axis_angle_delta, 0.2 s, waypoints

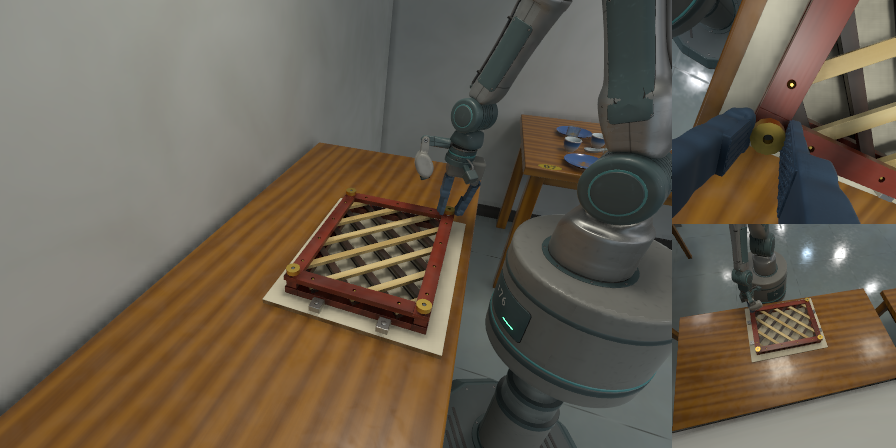R 256 -242 77, 9 -2 -100, 97 -22 9, 26. Base. Camera 571 569 576, -3 -83 -56, -100 3 2

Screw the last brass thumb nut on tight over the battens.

position: -0.6 -1.0 0.0; rotation: 0.00 0.01 -1.00 48.1; gripper: 1.7
base: 0.0 0.1 0.0
